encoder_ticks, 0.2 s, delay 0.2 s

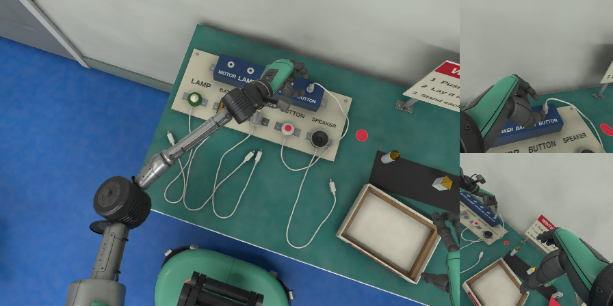R joints 111 104 -67 136 -93 62 -152, 437 -313 295, 34 6 -94, 93 16 34, 96, tips 15 -12 123, 21 106 124, 4 106 125, -13 107 122, -28 104 102. L joints 76 19 -59 64 50 -36 56, 751 -10 105, 21 -64 -74, -98 -9 -20, 14, tips 16 -26 124, 15 -67 125, 7 -44 68, -10 -41 62, -22 -40 55. Torso joints 185. Base. Camera 366 48 994, 17 7 -98, 31 -95 -1
3307,3227,1286,3595,995,2750,318,96,15,-12,123,21,106,124,4,106,125,-13,107,122,-28,104,102,2912,2259,1380,2775,2620,1636,2680,14,16,-26,124,15,-67,125,7,-44,68,-10,-41,62,-22,-40,55,185,0,0,2048

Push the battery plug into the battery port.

3309,3227,1288,3595,996,2752,317,96,15,-12,123,21,106,124,4,106,125,-13,107,122,-28,104,102,2945,2403,1330,2948,2801,1674,2334,15,16,-25,124,15,-68,125,6,-44,74,-10,-40,66,-21,-39,60,185,0,0,2048
